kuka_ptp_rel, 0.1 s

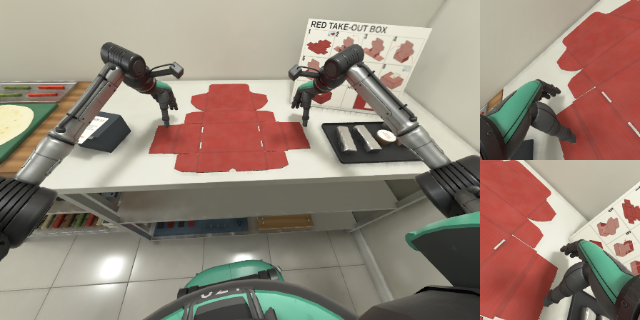R joints 48 51 -30 97 45 -83 31, 573 -323 64, -10 0 -99, 99 -12 -10, 96, tips 15 -12 123, 21 106 124, 4 106 125, -13 107 122, -28 104 102. L joints 64 24 -44 80 39 -82 27, 636 126 66, -10 0 -100, -99 14 10, 93, tips 15 8 124, 21 -100 126, 4 -102 125, -12 -102 122, -28 -101 104. Torso joints 244. Base. Head -11 46. Camera 132 -15 428, 59 -13 -80, -18 -98 2

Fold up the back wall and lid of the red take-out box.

R: PTP_REL {A1 -0.09, A2 -0.23, A3 0.27, A4 0.01, A5 -0.09, A6 -0.16, A7 0.21}
L: PTP_REL {A1 0.05, A2 0.00, A3 0.02, A4 0.02, A5 0.02, A6 -0.05, A7 0.00}
L: GRIP(92.9)
